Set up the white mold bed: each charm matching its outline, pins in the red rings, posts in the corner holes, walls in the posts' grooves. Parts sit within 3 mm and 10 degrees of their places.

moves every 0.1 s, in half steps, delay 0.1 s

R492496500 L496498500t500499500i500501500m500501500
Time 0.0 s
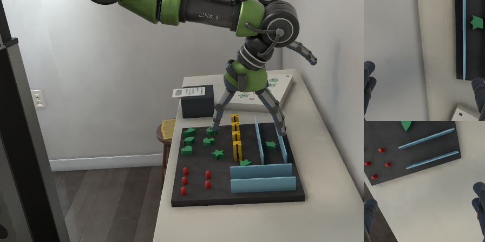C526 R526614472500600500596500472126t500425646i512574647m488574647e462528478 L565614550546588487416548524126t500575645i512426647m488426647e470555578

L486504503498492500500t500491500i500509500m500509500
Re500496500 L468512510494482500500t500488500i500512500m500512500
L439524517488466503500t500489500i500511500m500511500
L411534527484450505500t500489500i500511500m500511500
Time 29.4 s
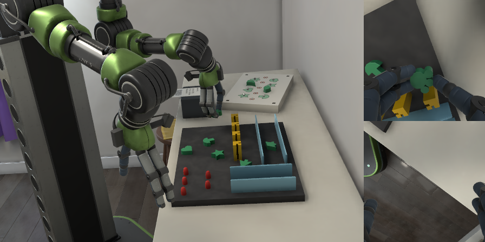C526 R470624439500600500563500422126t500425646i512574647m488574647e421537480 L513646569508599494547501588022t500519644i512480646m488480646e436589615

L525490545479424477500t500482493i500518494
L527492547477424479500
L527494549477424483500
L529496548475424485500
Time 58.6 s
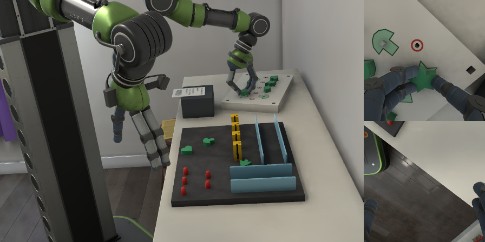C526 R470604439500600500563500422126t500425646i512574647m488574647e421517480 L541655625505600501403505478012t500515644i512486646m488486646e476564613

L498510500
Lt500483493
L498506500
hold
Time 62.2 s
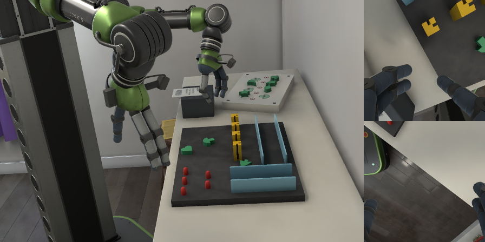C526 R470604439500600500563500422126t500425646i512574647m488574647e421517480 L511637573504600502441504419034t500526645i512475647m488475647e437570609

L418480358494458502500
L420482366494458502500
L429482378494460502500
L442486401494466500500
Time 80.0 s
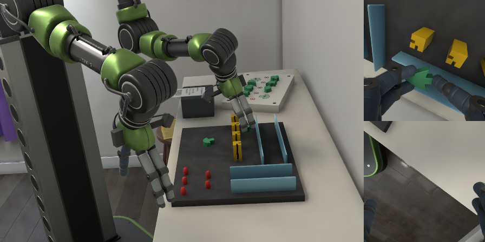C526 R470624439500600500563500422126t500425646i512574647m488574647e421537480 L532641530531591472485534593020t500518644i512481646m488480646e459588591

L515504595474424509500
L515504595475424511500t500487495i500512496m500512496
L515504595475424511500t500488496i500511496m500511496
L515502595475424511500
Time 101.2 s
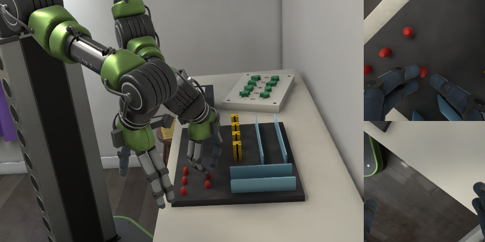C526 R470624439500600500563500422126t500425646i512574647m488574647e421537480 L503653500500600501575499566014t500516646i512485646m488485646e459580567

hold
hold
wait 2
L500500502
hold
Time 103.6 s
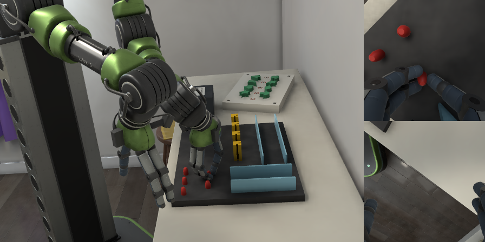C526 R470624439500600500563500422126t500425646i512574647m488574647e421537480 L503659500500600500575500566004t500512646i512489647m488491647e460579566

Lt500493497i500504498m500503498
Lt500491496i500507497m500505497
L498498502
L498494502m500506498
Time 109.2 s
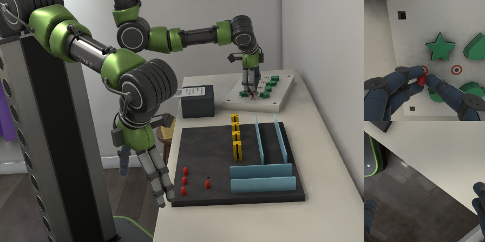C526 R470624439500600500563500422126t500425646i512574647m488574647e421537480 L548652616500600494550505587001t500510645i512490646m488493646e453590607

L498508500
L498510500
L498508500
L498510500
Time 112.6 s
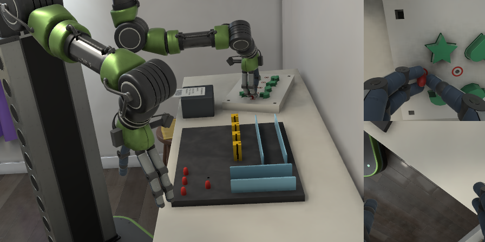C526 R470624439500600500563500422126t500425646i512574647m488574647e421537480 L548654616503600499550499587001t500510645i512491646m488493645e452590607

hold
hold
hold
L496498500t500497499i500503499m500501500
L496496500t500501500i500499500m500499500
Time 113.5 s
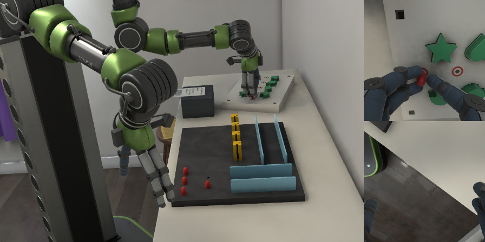C526 R470624439500600500563500422126t500425646i512574647m488574647e421537480 L548654616503600499550499587005t500512645i512488646m488492645e452590607

L496474498m500497500
L491458490502502500500
L478444461502504500500t500501500i500501500m500498500
L462440426500506500500i500500501m500498501
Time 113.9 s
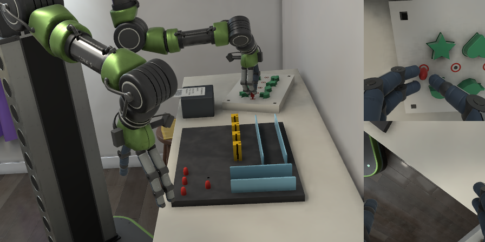C526 R470624439500600500563500422126t500425646i512574647m488574647e421537480 L548649615503600500550499586011t500515645i512485646m488488645e451590607

L444450391500508500500t500501500m500498501
L433468370500510502500m500498501
L428486358500512502500t500501500
L426496354498512502500
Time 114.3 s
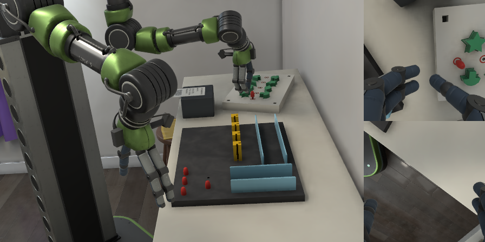C526 R470624439500600500563500422126t500425646i512574647m488574647e421537480 L539642597503600500554498584013t500516645i512485647m488486646e445590607

L426500352498512502500
L423504350498510502500
L423504350498510502500
L423504350498510502500
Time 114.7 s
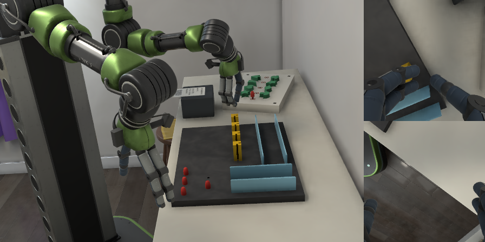C526 R470624439500600500563500422126t500425646i512574647m488574647e421537480 L526642572502600501560498580014t500516645i512485647m488485646e443590608

L425504350498512502500
L425504350498512502500
L425504350498512502500
L423504350498510502500
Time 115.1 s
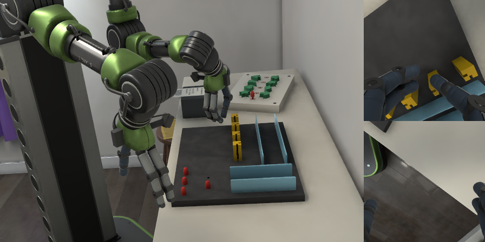C526 R470624439500600500563500422126t500425646i512574647m488574647e421537480 L514643547502600500565498576014t500516645i512485647m488485646e448590603

L423504350498510502500
L423504348500510502500
L425506350500512502500
L428512352498512502500
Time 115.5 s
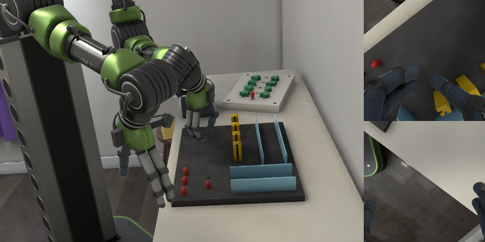C526 R470624439500600500563500422126t500425646i512574647m488574647e421537480 L501644522502600501569498572014t500516645i512485647m488485646e452588590

L430526364498510502500
L439540381498510502500
L455548418
L473546451498506502500
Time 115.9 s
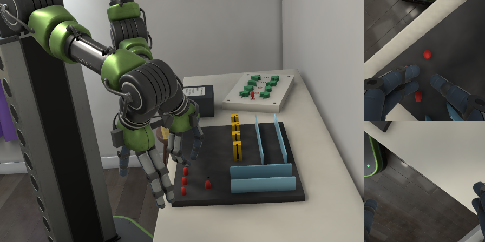C526 R470624439500600500563500422126t500425646i512574647m488574647e421537480 L490649499501600501574499567014t500516645i512485647m488485646e454583572

L487532481
L496516494
hold
hold
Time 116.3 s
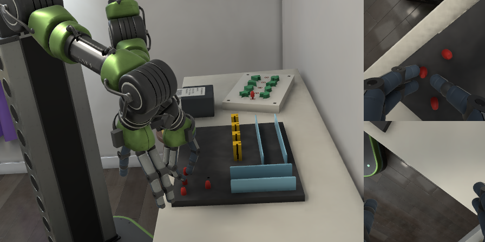C526 R470624439500600500563500422126t500425646i512574647m488574647e421537480 L487654495500600500575499566014t500516645i512485647m488485646e454580566

hold
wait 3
L500498504
hold
hold
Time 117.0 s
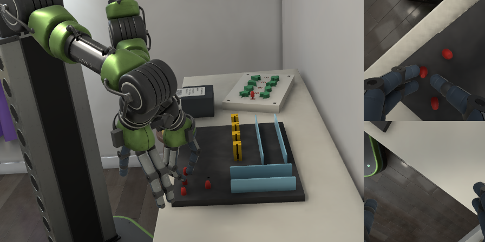C526 R470624439500600500563500422126t500425646i512574647m488574647e421537480 L487654495500600500575500566014t500516645i512485647m488485646e454580566

hold
L500510502
L500520504
L500526504
L500526504
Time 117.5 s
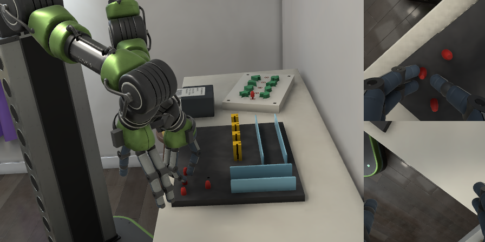C526 R470624439500600500563500422126t500425646i512574647m488574647e421537480 L488655495500600500575500566014t500516645i512485647m488485646e454580566

L500518502
hold
Li500499500
Lt500496500i500504500m500504500
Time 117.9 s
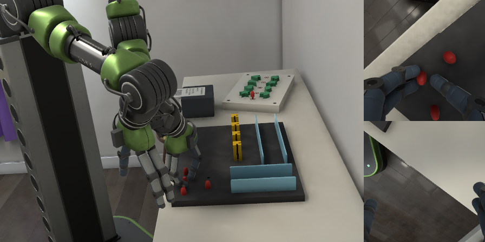C526 R470624439500600500563500422126t500425646i512574647m488574647e421537480 L488659495500600500575500566014t500517645i512486647m488485646e455579565

Li500505500
Lt500496500m500505500
Lt500496500i500505500m500505500
Lt500496500i500501500m500505500
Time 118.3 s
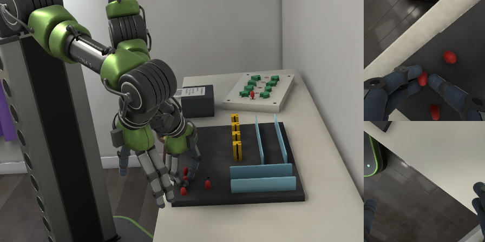C526 R470624439500600500563500422126t500425646i512574647m488574647e421537480 L488659495500600500575500566007t500513645i512489647m488489647e455579565

Lt500501500m500505500
Lt500499499i500502499m500501499
L498504504t500496498i500505498m500502498
Lt500492497i500507498m500504498
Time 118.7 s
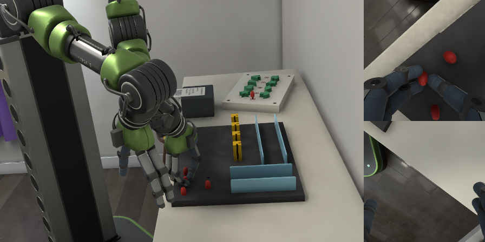C526 R470624439500600500563500422126t500425646i512574647m488574647e421537480 L488659495500600500575500566005t500513645i512489647m488492647e455579565

Lt500491497i500508498m500505498
hold
L500500504m500505498
L500496504i500507497
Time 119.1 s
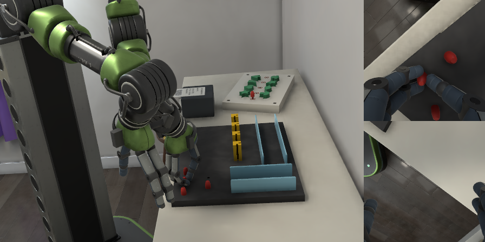C526 R470624439500600500563500422126t500425646i512574647m488574647e421537480 L488659495500600500575500566001t500510645i512490647m488493646e455579565

L500490504
L500482504
L498474504
L498472502
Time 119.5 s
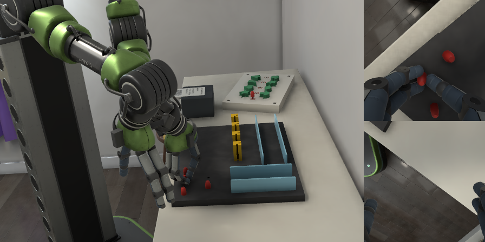C526 R470624439500600500563500422126t500425646i512574647m488574647e421537480 L488658495500600500575500566001t500510645i512490646m488493646e455580565

L498478502
hold
hold
hold
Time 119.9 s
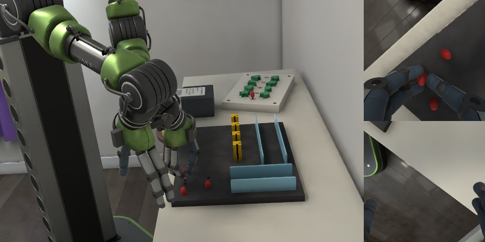C526 R470624439500600500563500422126t500425646i512574647m488574647e421537480 L488654495500600500575500566001t500510645i512490646m488493646e454580566

hold
L502480508500498500500
L509460522500494500500
L523448553500490500500
L539446588500486500500
L553456619498482500500
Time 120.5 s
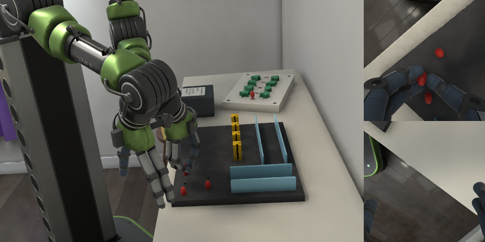C526 R470624439500600500563500422126t500425646i512574647m488574647e421537480 L489649498500600500573500568001t500510645i512490646m488493646e454582570

L564468639498480500500
L567480651500480500500
L569488652500480500500
L569490652500480500500
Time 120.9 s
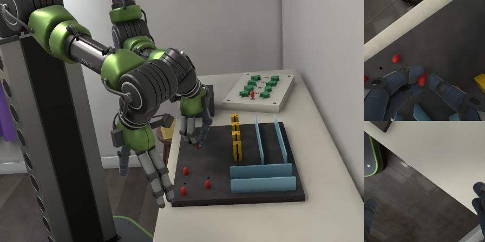C526 R470624439500600500563500422126t500425646i512574647m488574647e421537480 L500643519500600499566501575001t500510645i512490646m488493646e453587586

L569492652500480500500
L569492652500480498500
L569492652500480498500
L569492652502480498500
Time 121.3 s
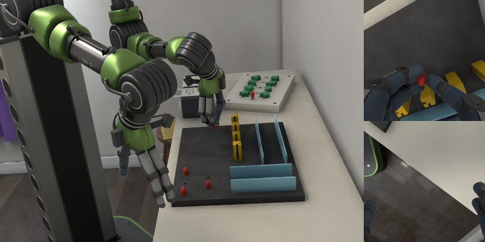C526 R470624439500600500563500422126t500425646i512574647m488574647e421537480 L512642545499600498556502583001t500510645i512490646m488493646e450590600

L569492652502480500500
L569492652500480500500
L571494652500478498500
L571492652500478498500
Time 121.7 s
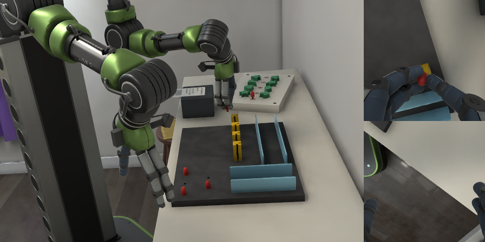C526 R470624439500600500563500422126t500425646i512574647m488574647e421537480 L524641570499600497546503589001t500510645i512490646m488493646e446590606

L571494652502480498500
L571492652502480498500
L571492652502480498500
L571492652500480498500
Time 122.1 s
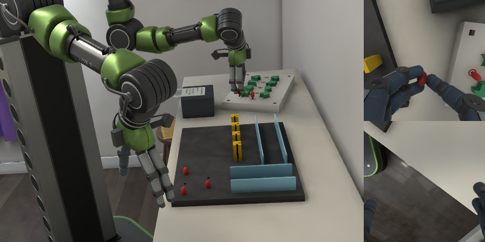C526 R470624439500600500563500422126t500425646i512574647m488574647e421537480 L536640595500600497535503594001t500510645i512490646m488493646e447590606

L571494652500480500500
L571500652500480500500
L570510648502480498500
L562532633502480498500
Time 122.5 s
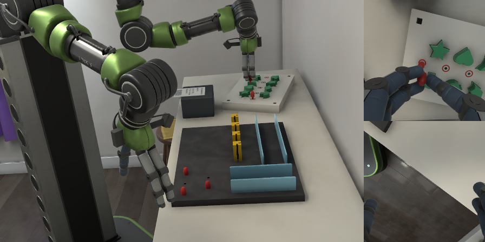C526 R470624439500600500563500422126t500425646i512574647m488574647e421537480 L547639617500600496525504597001t500510645i512490646m488493646e458589607

L550554607502482498500
L532564568
L516560533500492498500
L505540510
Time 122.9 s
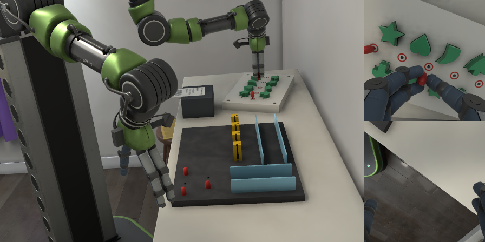C526 R470624439500600500563500422126t500425646i512574647m488574647e421537480 L558646640501600496514504599001t500510645i512490646m488493646e469587611

hold
hold
L498500500
hold
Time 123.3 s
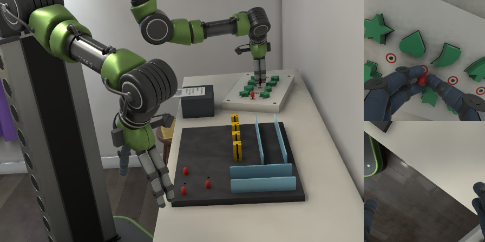C526 R470624439500600500563500422126t500425646i512574647m488574647e421537480 L558652641501600496512504599001t500510645i512490646m488493646e470586612

hold
L498500500
L496504500500500502500
L496508500
L498510500
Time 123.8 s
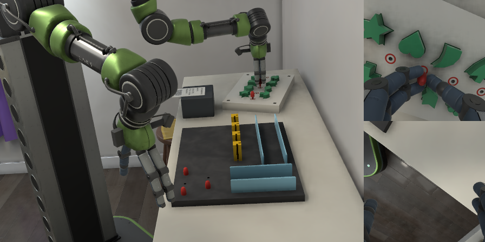C526 R470624439500600500563500422126t500425646i512574647m488574647e421537480 L558652641501600496512504599001t500510645i512490646m488493646e471586612

L498512500
L498512500
L496510500
L496510500
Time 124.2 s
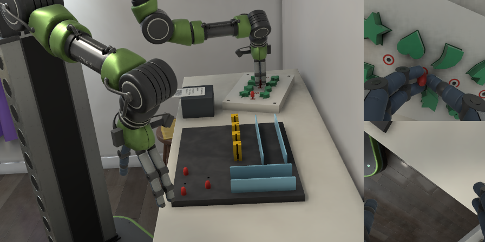C526 R470624439500600500563500422126t500425646i512574647m488574647e421537480 L558654641501600496512504599001t500510645i512490646m488494646e471586612

hold
hold
hold
L496504500i500506498
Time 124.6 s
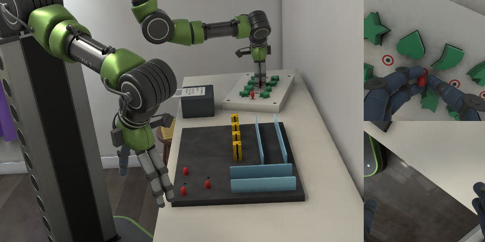C526 R470624439500600500563500422126t500425646i512574647m488574647e421537480 L558654641501600496512504599001t500510645i512490646m488494645e472586612

L496502500t500497499i500503499m500501500
L496500500t500502500i500498500m500495501
Lt500506501i500495501m500491501
L496498500t500506501i500495501m500491501
L496492500t500505501i500495501m500492501
L496474498500502500500t500502500i500497500
L493456490500506500500i500499500m500499500
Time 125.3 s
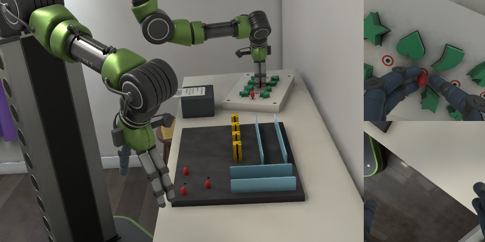C526 R470624439500600500563500422126t500425646i512574647m488574647e421537480 L558655641500600496512504599012t500515645i512486647m488486646e471586612

L482442461500512500500
L466438428500520500500m500501500
L450450393500526500500
L439466371500530500500
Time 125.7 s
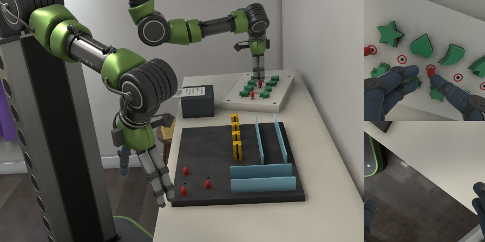C526 R470624439500600500563500422126t500425646i512574647m488574647e421537480 L556646636500600496518504598015t500516645i512484647m488484647e467587610

L434482357500532500500
L432492354500532500500
L432498352500532500500
L432502352500532500500
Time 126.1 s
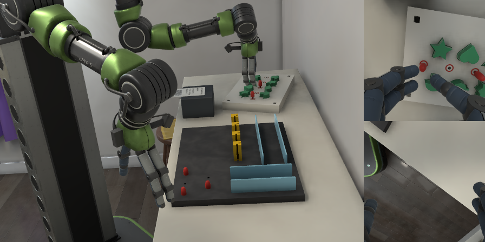C526 R470624439500600500563500422126t500425646i512574647m488574647e421537480 L546642613500600497535503594015t500516645i512484647m488484647e454590606

L432502352500534500500
L432502352500534500500
L432502352500532500500
L432502352500532500500
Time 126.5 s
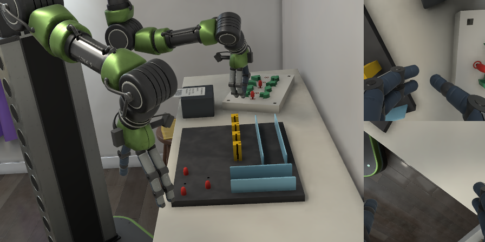C526 R470624439500600500563500422126t500425646i512574647m488574647e421537480 L534642588499600498552502585015t500516645i512484647m488485647e445590607

L431502350498532500500
L431502350498532502500
L433502349498532502500
L433502349498532500500
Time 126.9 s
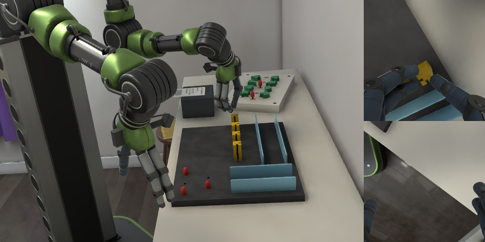C526 R470624439500600500563500422126t500425646i512574647m488574647e421537480 L523643563499600499567501574015t500516645i512484647m488485647e445590607

L431502350500534500500
L431502350500534500500
L431502350500532500500
L431502350498532500500
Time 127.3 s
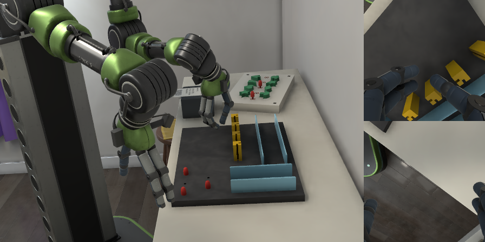C526 R470624439500600500563500422126t500425646i512574647m488574647e421537480 L512643538500600500580500560015t500516645i512484647m488485647e449590600

L431502350498532500500
L433502349498532500500
L433504349500532500500
L434510353500532500500
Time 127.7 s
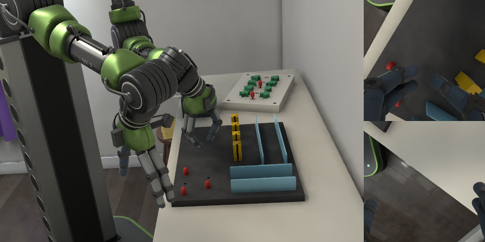C526 R470624439500600500563500422126t500425646i512574647m488574647e421537480 L500644513500600500590500544015t500516645i512484647m488485647e453587586

L438524365498532500500
L445538385498528500500
L461546420498522500500
L475546453498516500500
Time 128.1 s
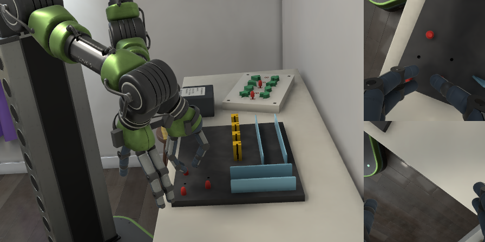C526 R470624439500600500563500422126t500425646i512574647m488574647e421537480 L490648490500600501596500527015t500516645i512484647m488485647e453581569

L489532481
hold
L500504500498502500500
hold
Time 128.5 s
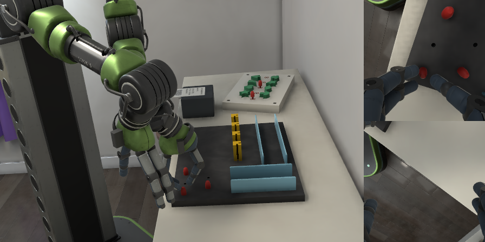C526 R470624439500600500563500422126t500425646i512574647m488574647e421537480 L487654484500600500598500520015t500516645i512484647m488485647e453579563

hold
L498498502
hold
L500500502
L502506502
